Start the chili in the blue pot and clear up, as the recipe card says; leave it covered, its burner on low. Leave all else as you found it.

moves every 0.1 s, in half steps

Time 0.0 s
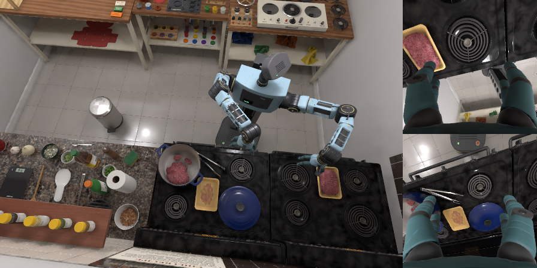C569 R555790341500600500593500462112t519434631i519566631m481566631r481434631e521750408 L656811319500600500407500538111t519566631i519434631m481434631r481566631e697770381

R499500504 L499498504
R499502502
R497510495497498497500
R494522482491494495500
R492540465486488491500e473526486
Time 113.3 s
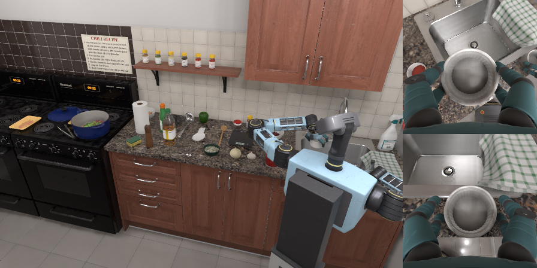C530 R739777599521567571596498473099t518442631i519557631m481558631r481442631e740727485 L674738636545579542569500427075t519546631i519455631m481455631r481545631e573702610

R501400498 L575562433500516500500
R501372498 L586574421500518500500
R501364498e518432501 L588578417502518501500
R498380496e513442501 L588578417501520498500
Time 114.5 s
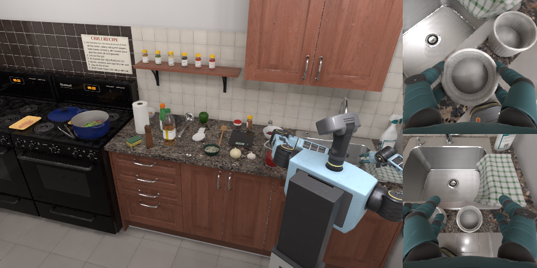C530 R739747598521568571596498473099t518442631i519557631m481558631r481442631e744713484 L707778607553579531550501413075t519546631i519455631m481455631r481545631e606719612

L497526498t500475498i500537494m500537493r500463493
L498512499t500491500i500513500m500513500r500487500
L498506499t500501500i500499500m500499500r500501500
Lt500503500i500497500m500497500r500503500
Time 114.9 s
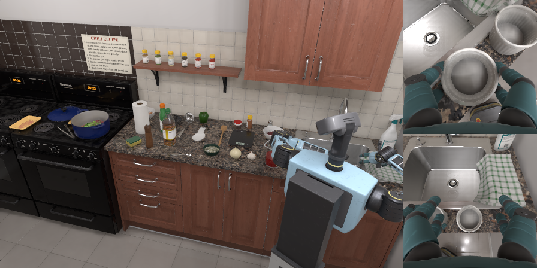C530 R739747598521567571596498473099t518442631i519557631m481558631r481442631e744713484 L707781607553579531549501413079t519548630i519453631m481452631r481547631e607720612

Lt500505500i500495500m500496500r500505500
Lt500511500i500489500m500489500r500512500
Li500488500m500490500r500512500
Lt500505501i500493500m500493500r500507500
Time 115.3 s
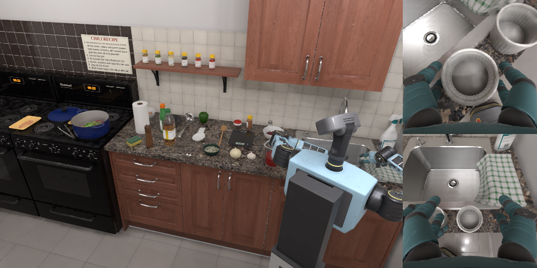C530 R739747598521568571596498473099t518442631i519557631m481558631r481442631e744713484 L707781607553579531550501413097t519557631i519444631m481444631r481556632e606720612

Li500498500m500498500
Lt499499500i500501500r500499500
hold
Li500501500
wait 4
R499500502 L498498499
hold
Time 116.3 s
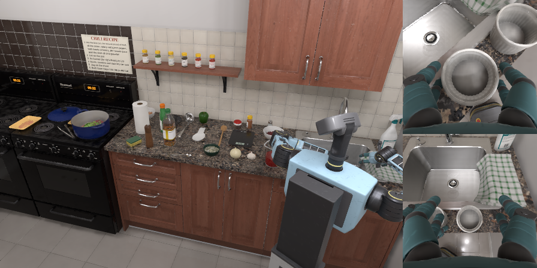C530 R739747599521567571596498473099t518442631i519557631m481558631r481442631e744713485 L707781607553579531550501413099t518558631i519442631m481442631r481557632e606720612

hold
L498498499
hold
hold
Ri500501500 L498484499
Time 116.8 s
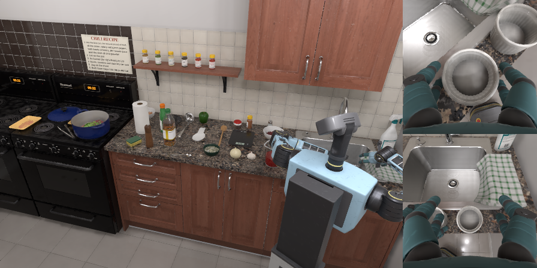C530 R739747599521567571596498473099t518442631i519557631m481558631r481442631e744713485 L707781607553579531550501413099t518558631i519442631m481442631r481557632e606720612

L498464499
L498432499
L491408504
L469400521500494500500
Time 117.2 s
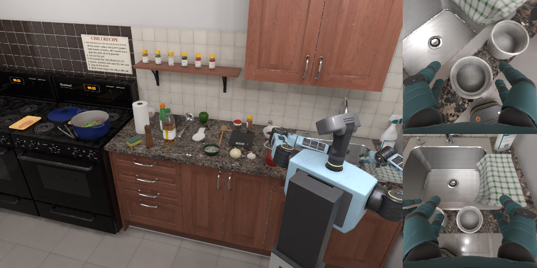C530 R739747599521567571596498473100t518442631i519558631m481558631r481442631e744713485 L706769608553579531550501413099t518558631i519442631m481442631r481557632e605717613

L444404544499488502500
L421414563499484502500
L408422573496482502500
L403426578496480502500
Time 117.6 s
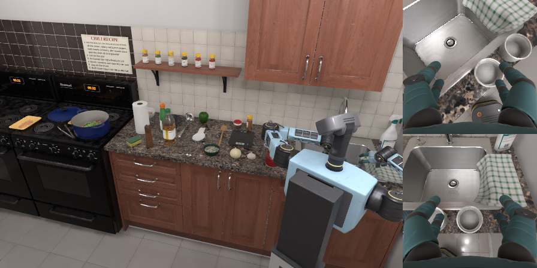C530 R739747599521567571596498473100t518442631i519558631m481558631r481442631e744713485 L694755619550579535557500418099t518558631i519442631m481442631r481557632e593710614

L400428578495478504500
R499498497 L400428578497478505500
L404432576497478505500e426470484
L420442564498482503500
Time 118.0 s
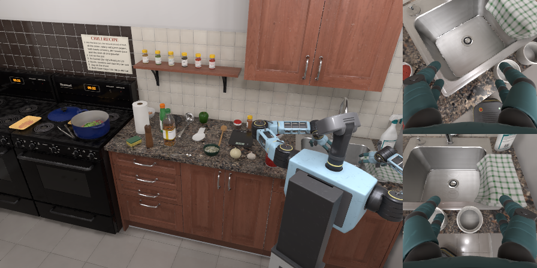C530 R739747599521567571596498473100t518442631i519558631m481558631r481442631e744713485 L677743632544581539567500426099t518558631i519442631m481442631r481557632e578705612

R499500495 L439456548498486503500
R492506490496496500500 L463474527499492502500
R483514481490490501500
R467526469480482502500
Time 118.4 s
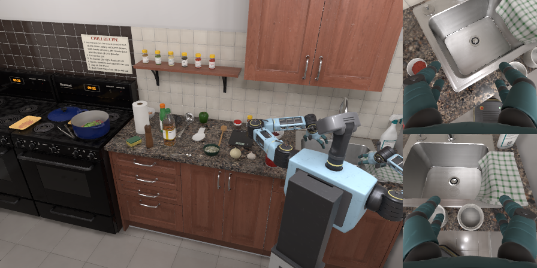C530 R737749597518570569597498477100t518442631i519558631m481558631r481442631e744713485 L671739637541582540570500429099t518558631i519442631m481442631r481557632e572702610

R457536458474476505500
R459536459474476505500
R467528469479480504500
R479516481487488502500
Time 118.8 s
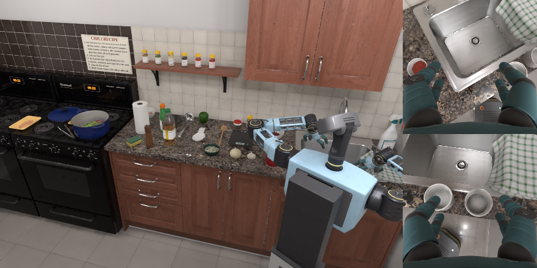C530 R730755591508579560599497490100t518442631i519558631m481558631r481442631e745712484 L671739637541582540570500429099t518558631i519442631m481442631r481557632e572702610

hold
hold
hold
hold
B502502503
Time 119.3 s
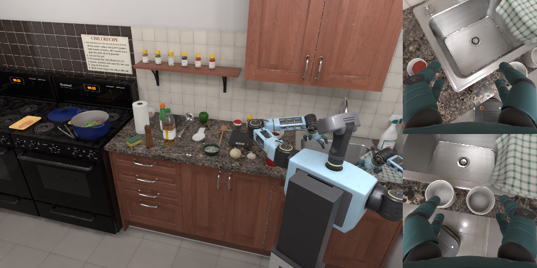C530 R730755591507580559600497491100t518442631i519558631m481558631r481442631e744712484 L671739637541582540570500429099t518558631i519442631m481442631r481557632e572702610

B507509512
B515518525
B523529538
B529538550
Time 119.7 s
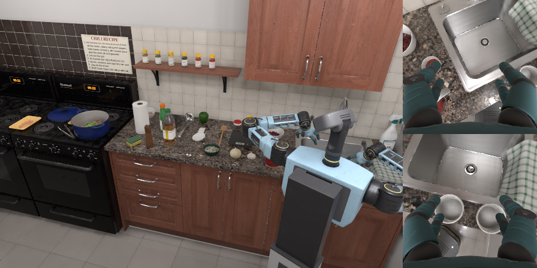C530 R721755609502580560600498499100t518442631i519558631m481558631r481442631e744712500 L658738650537582544576501435099t518558631i519442631m481442631r481557632e564702615

B534546560
B538550567
B540553571
B541555572
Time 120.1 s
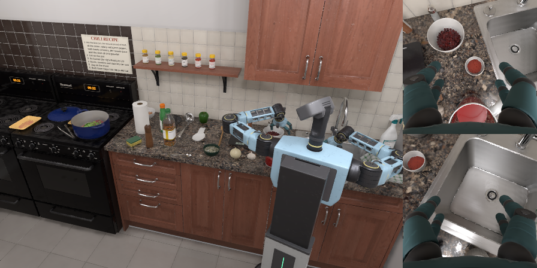C530 R691756651491580559598498518100t518442631i519558631m481558631r481442631e736712546 L622739680528582550587500450099t518558631i519442631m481442631r481557632e538702626

L499496495 B540554571
B538551566
B534545560
B529538550
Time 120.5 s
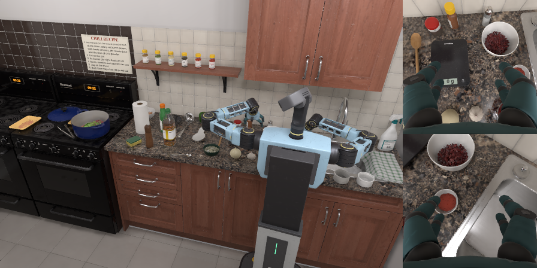C530 R660756683482581556594497534100t518442631i519558631m481558631r481442631e719712592 L586739700520582554594500465099t518558631i519442631m481442631r481557632e509702632

B522529539
B515519526
B507509513
hold
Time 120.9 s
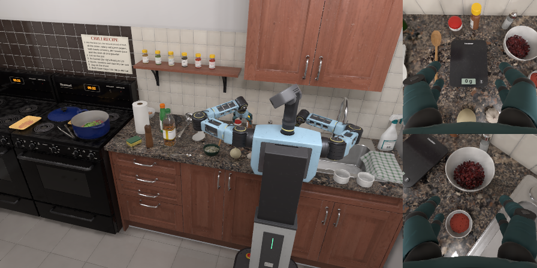C530 R642755696477580555591497542100t518442631i519558631m481558631r481442631e709712610 L568739707516582555596500473099t518558631i519442631m481442631r481557632e496702633

hold
hold
hold
hold
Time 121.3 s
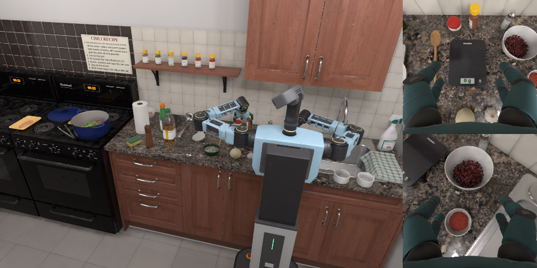C530 R643755695477580555591498542100t518442631i519558631m481558631r481442631e709712610 L569738706515582556596500473099t518558631i519442631m481442631r481557632e497702633

hold
hold
hold
hold
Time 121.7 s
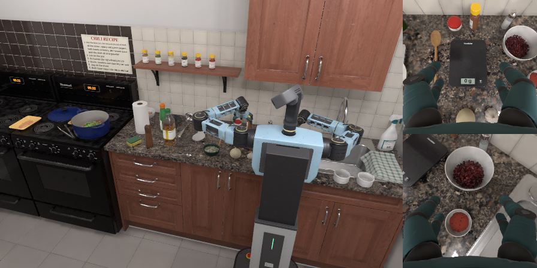C530 R643755695477580555591497542100t518442631i519558631m481558631r481442631e709712610 L568738706515582556596500473099t518558631i519442631m481442631r481557632e496702633

hold
hold
R497506489497496498500
R494514475489490496500
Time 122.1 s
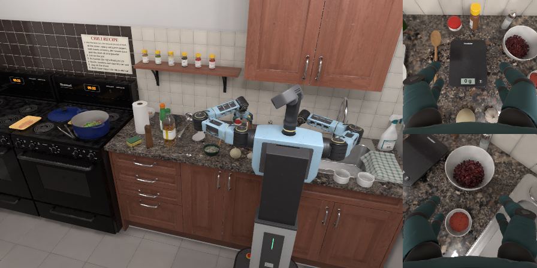C530 R642756695477581554590497543100t518442631i519558631m481558631r481442631e709712610 L568739706515582556596500473099t518558631i519442631m481442631r481557632e497702633

R489528456480482491500
R484538444474476489500
R483538446474478489500
R486530457479482492500
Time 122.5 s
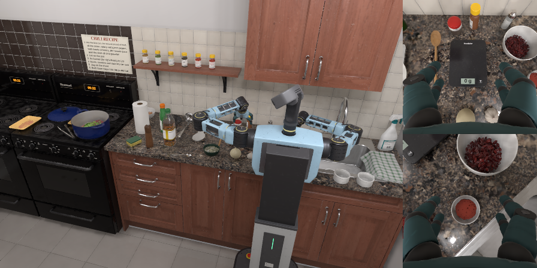C530 R640762686476589539584499554100t518442631i519558631m481558631r481442631e708712611 L568738706515582556596500473099t518558631i519442631m481442631r481557632e497702633

R492516474
R498506487494494499500
R501500494
hold
